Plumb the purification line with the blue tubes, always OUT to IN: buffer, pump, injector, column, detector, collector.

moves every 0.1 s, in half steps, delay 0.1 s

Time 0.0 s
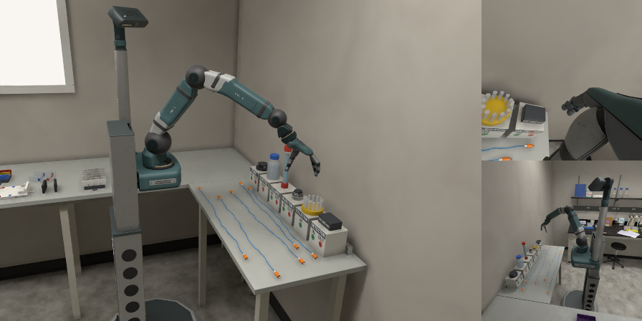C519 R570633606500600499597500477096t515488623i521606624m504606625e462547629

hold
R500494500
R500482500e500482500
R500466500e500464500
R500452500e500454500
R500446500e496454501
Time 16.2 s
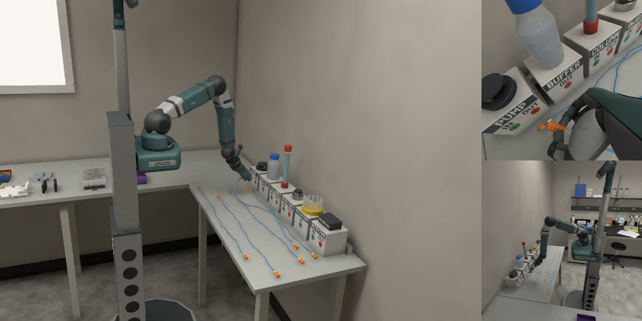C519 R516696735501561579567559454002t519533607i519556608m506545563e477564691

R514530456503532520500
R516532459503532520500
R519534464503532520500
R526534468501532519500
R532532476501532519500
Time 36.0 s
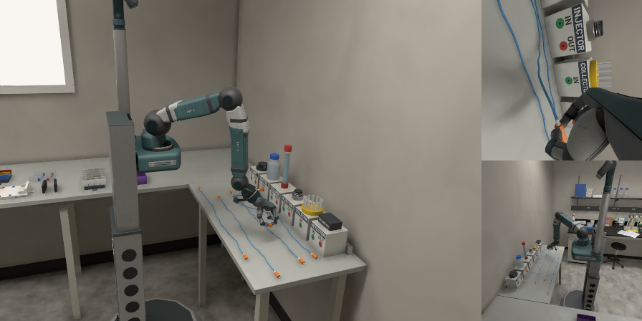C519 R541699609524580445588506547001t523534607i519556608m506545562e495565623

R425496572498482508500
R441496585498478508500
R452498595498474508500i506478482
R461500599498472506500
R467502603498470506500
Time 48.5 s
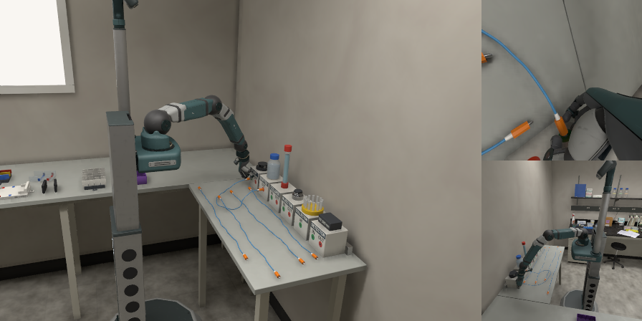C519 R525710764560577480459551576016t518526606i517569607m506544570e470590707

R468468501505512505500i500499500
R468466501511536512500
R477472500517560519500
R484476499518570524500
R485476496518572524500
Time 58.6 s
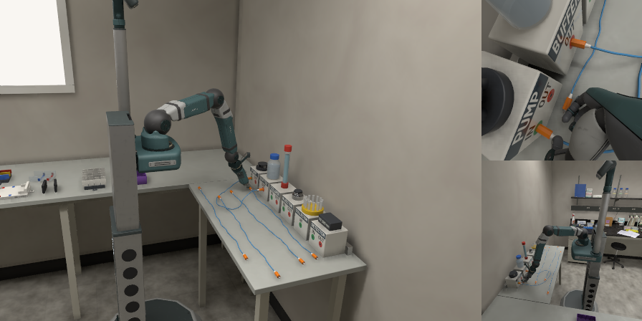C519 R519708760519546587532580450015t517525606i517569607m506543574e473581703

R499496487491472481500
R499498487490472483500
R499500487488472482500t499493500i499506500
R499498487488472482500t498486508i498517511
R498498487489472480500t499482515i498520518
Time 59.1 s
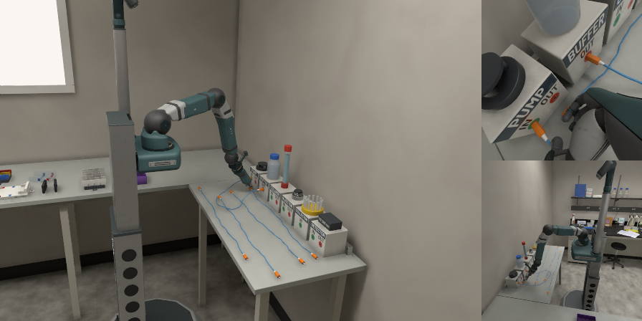C519 R518708756504553585558568455021t517522606i517572608m506543574e475580701

R498500487489472480500t499483516
R499500487488472482500t500490510i500506506
R499500487488474482500t500495504i500503501
R501498488488474482500t501498501
R501500488487474480500t499498500
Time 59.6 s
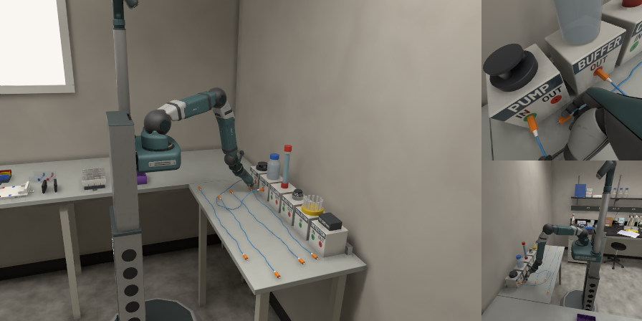C519 R517708752493562579578552466050t516503624i515591625m506543574e476579699

R501500488487472480500t499499500
R499500489487474482500
R499500489487474482500
R499500489487474480500
R499500489487474480500
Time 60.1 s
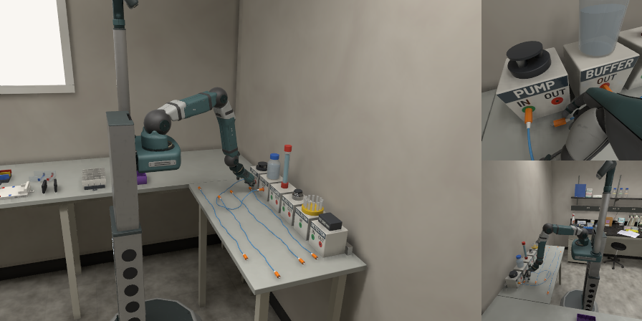C519 R517709749486573566594531485052t515501624i515592625m506543574e478579698

R501500490487476482500
R498500491488478484500
R498500493490480485500
R500500494491484489500
R501502496495492495500
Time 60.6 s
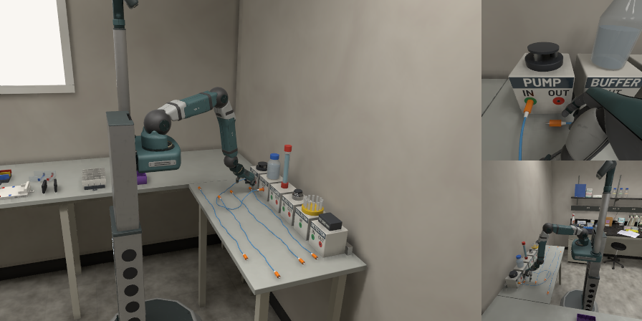C519 R517709746486582555599516501052t515501624i515592625m506543574e478578697

R500500500
hold
hold
R506514502
R512528501
R510534501
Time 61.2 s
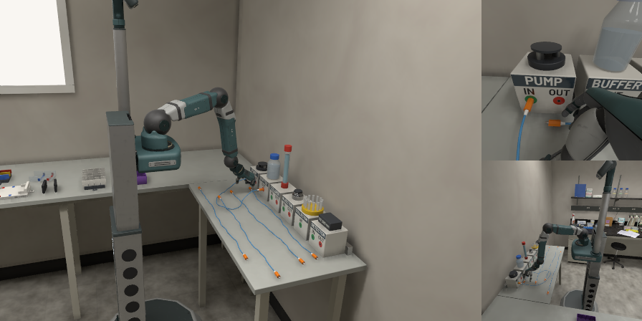C519 R518710746486582555599516502052t515501624i515592625m506543574e478580697

R502528501500500500500
R489518495502500501500
R478506490
R468502487504500499500
R466500486504502499500
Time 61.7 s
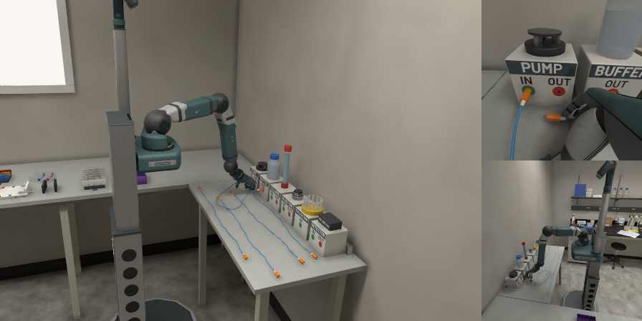C519 R516716745486582555599516502052t515501624i515593625m506543574e479585698

R468500487504502501500
R474496490504500501500t500502499i500495497
R487472496t502509493i501486483
R501450502t501513484i501487483
R506460502500500500500t500511484i501491487
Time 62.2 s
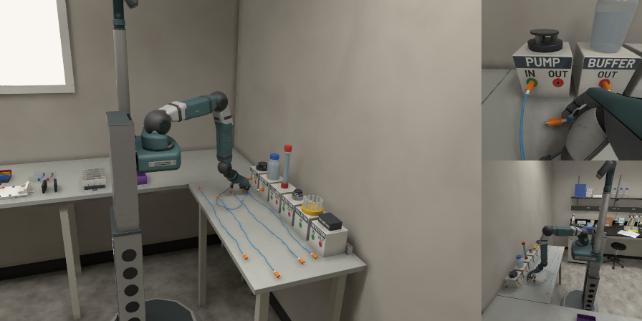C519 R510714743487580558599515502044t515505623i515584620m506543574e478582699

R502484501t500510489i501491496
Rt501510495i501491499
Rt501509498i501495500
Rt500503499i500497500
hold
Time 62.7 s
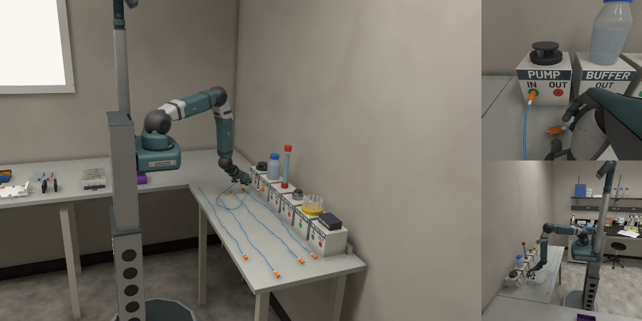C519 R510709743487580558599515502018t517524606i517569607m506543574e477577698

Rt500499500
Rt500499500
R502504499501498498500t501504499i501495498m500500499
R508508494498496493500t500501500i500499500m499500500
R515514492498492487500t501506499i501494498m500500498
R520518489496490484500t500501501i499502501m500500501
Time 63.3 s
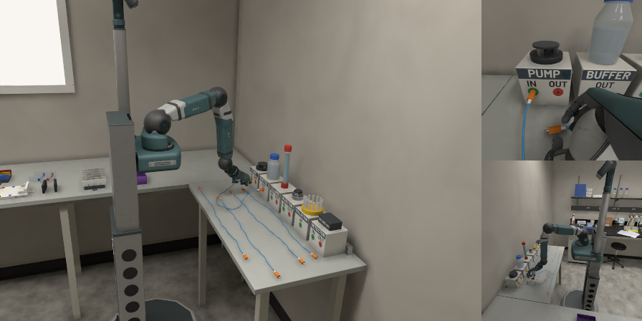C519 R511710742488581557599512504014t517525606i517566607m506543574e478580697

R518520488496490484500t500500501m500500501
R515516490496492486500i499504501
R510510493497494489500
hold
hold
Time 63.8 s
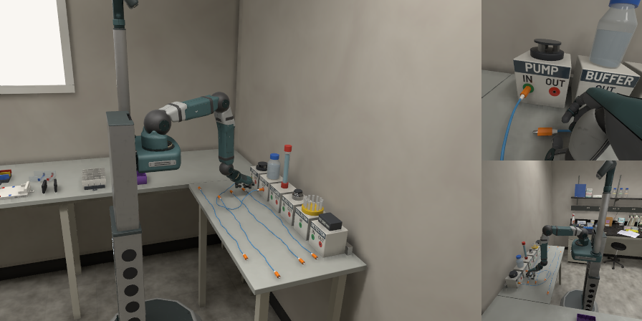C519 R515714740494584554599500511015t517526607i517568607m506543574e480584696

hold
R502510513500498500500
R504520528500496500500
R507530533500496500500
R506534531500496500500
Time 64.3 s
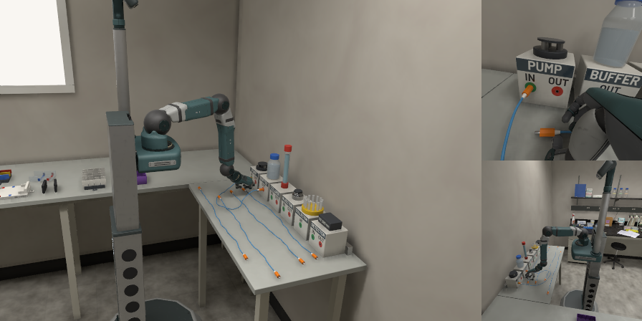C519 R516716743493584554599500512015t517526607i517568607m506543574e480587697

R503534518
R500528506
R500516500
Rt500505501i501496501
R500510500
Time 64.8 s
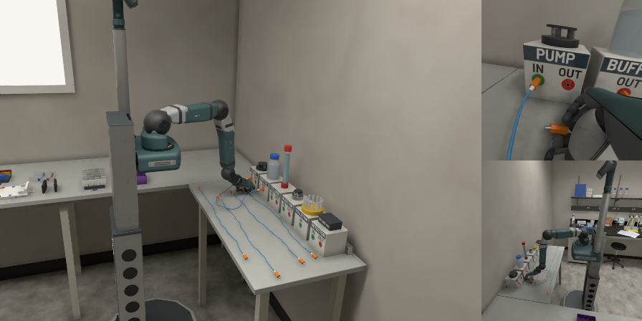C519 R517722747493584554599500514014t518526606i517568607m506543574e479594699

Ri500496501
Rt499502500i500495500
Ri500495500
Rt499502500
Rt499503501i500496501
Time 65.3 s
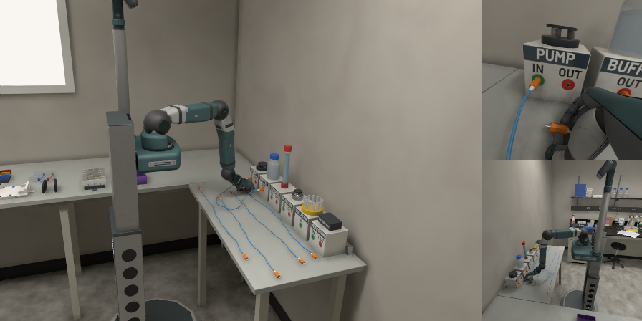C519 R517722747493584554599500514007t519530606i518562607m506543574e479594699

Rt498500501i500496501
Rt498498500i500496501
Rt499504498i501496498m500500499
Rt500515493i502488493m500500497
Rt502525486i504481486m500500497
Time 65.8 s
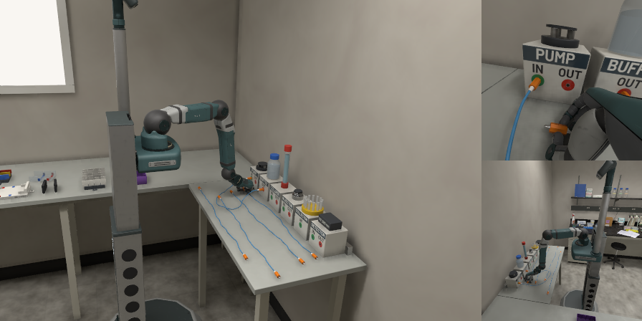C519 R517722747493584554599500514004t519531606i519558607m506543573e479594699

Rt502525485i505480486m500500497
R500502500t502525485i505479487m500500497
R500494500m500500497
R500482500m500500497
R501472498t502522485i505480486m500500497
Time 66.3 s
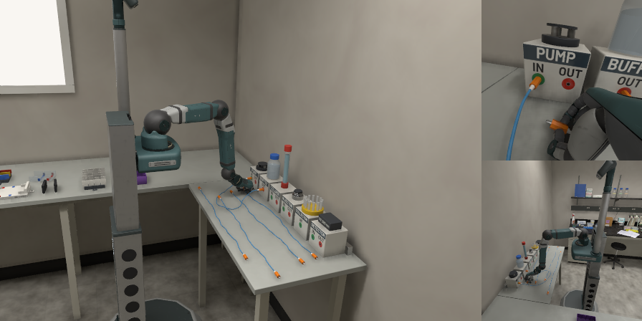C519 R517722747492584554599500514000t519535606i519557606m506543568e479593699

R498462493t501519488i504483489m500500497
R497458489500502500500t500515491i503486492m500500497
R498464487t500511494i502489494m500500497
R499472489t500510494i502490495
R498486493m500501498
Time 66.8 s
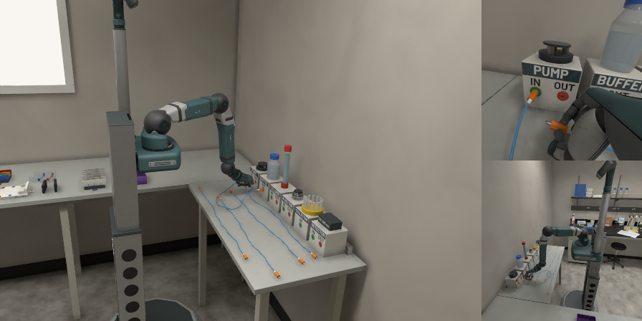C519 R516713745493584554599500513001t519535606i519557607m506543564e479585698

hold
R500500500
hold
hold
hold
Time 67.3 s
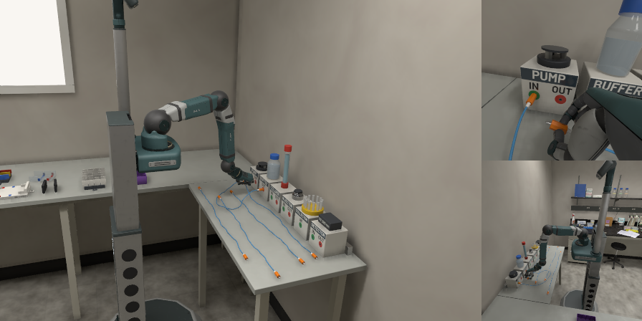C519 R516711744493584554599500513001t519534606i519557607m506544562e479583697

R499498498504508507500
R499494498506514516500
R499490498506520523500
R497488497507524525500
R497488497507526527500
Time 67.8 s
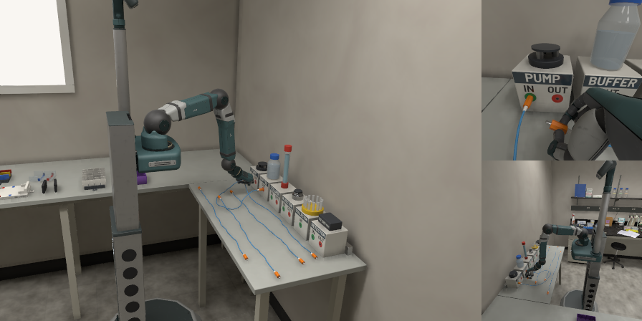C519 R516710744489581558599512502001t519534606i519557607m506544562e479580697

R495488496507526527500
R495488496507526525500
R493490496506526524500
R492490498505526526500
R490492499505528526500
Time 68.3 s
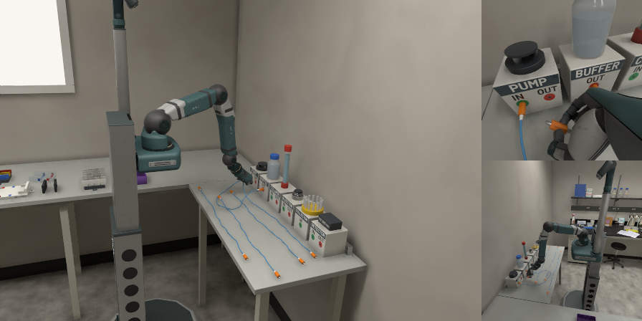C519 R514706744486573567590538478001t519534606i519557607m506544562e477574696

R488494499505528526500
R488498499504528524500
R487502501504528524500
R487506502502530523500
R491508504502530523500
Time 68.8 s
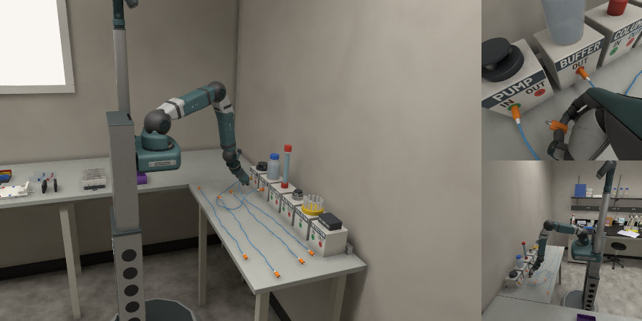C519 R511706744488568573572556460001t519534606i519557607m506544562e475572697

R495510505500530523500
R500510506500530521500
R505508505498532520500
R507508506498532520500
R509506507497532518500
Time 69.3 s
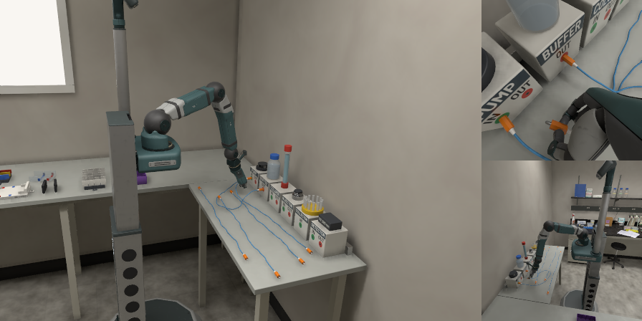C519 R511708745497566575545568442001t519534606i519557607m506544562e474572698

R511506505498532516500
R513506506498530516500
R522508510497520510500
R532512513499512504500
R524510509
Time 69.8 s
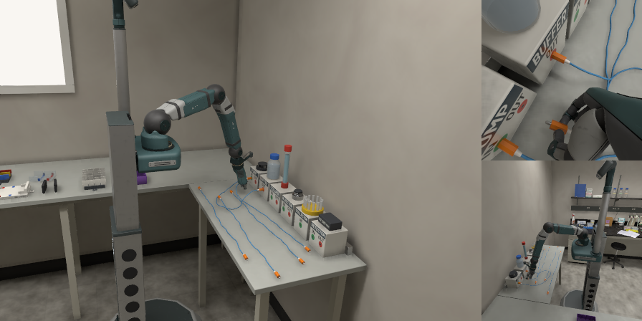C519 R516711748507567573520571433001t519534606i519557607m506544562e475577699

hold
hold
R499498498500500500500
hold
hold
